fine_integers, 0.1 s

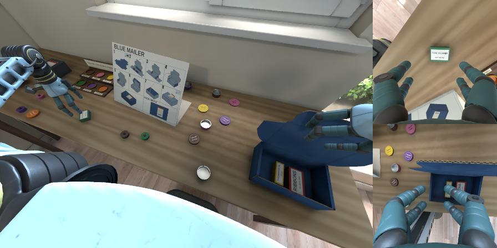R 380 -239 263, 26 16 -95, -1 -99 -17, 34, tips 19 -25 131, 19 25 131, -19 25 131, -19 -25 131. L 322 658 105, 0 -2 -100, 70 71 -2, 91, tips 18 54 131, 19 -53 131, -19 -53 131, -19 53 131. Base. Head 20 55. Camera 119 26 535, 53 20 -82, 34 -94 0
38006,-23909,26295,-29453,435,-3880,3416,1856,-2510,13103,1857,2525,13143,-1857,2547,13143,-1857,-2504,13114,32181,65849,10530,11923,29016,-301,9067,1828,5371,13075,1857,-5316,13125,-1857,-5345,13098,-1857,5336,13088,0,0,0,3522,9646

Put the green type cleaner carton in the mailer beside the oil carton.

38007,-23920,26290,-29442,437,-3872,3414,1856,-2495,13099,1857,2539,13132,-1857,2478,13089,-1857,-2514,13102,32150,67497,9165,11909,29044,-37,9110,1833,5388,13072,1857,-5350,13119,-1857,-5340,13064,-1857,5368,13082,-3,-4,0,3518,9646
